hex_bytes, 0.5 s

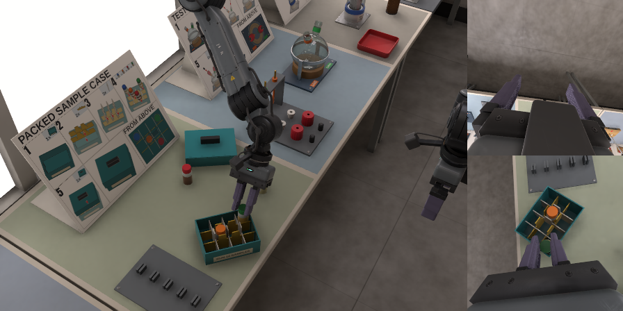R 24 1025 793, -25 85 -47, -88 0 48, 23. L 429 851 687, -1 100 0, -54 -1 -84, 94. Base. Camera 1112, 0 73 69, 100 0 0

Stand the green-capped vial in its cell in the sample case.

7987FD8A7800800800DB1800800800800800800000800800800
